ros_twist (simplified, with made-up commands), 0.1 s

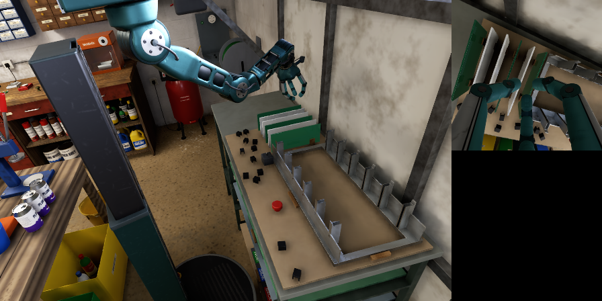R 684 153 254, 28 -12 -95, -39 -92 0, 22, tips 0 -19 153, 16 9 152, -17 10 152. Base. Camera -32 -732 766, 30 77 -57, 89 -44 -14

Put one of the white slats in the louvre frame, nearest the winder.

twist: {linear: {x: 0.000, y: 0.000, z: 0.000}, angular: {x: 0.00, y: 0.00, z: 0.00}}
gripper: {position: 0.022}
thumb: {thumb_x: 0.000, thumb_y: 0.000, thumb_z: 0.000}
index: {index_x: 0.000, index_y: 0.000, index_z: 0.000}
middle: {middle_x: 0.000, middle_y: 0.000, middle_z: 0.000}
cmd_vel: {linear: {x: 0.034, y: 0.000}, angular: {z: 0.17}}
